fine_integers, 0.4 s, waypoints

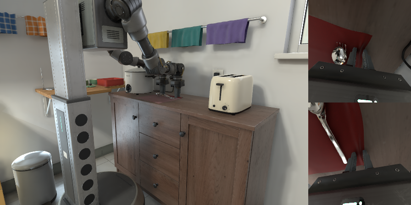R 621 -129 813, 0 0 -100, 100 -7 0, 20. L 633 30 813, 1 0 -100, 100 0 1, 19. Base. Camera -480 -952 1080, 70 68 -23, 70 -72 -1
62057,-12932,81316,-22997,-21396,-92,2003,63261,2959,81318,22207,22179,113,1895,0,0,0

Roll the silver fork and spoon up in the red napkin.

61603,-12906,80897,-22948,-21374,-42,1199,62862,3009,80897,22219,22191,88,1197,-2,0,0
